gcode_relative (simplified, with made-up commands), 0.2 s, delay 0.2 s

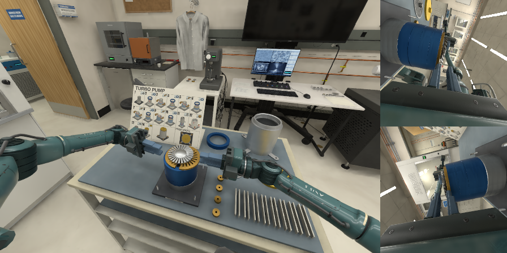R 470 42 174, 9 100 0, 1 0 -100, 15. L 475 210 176, -22 -98 -1, -1 -1 100, 15. Base. Head 11 34. Camera 116 18 548, 81 16 -57, 20 -98 0

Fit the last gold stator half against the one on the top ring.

T1 G91 G1 X0.7 Y4.8 Z0.0
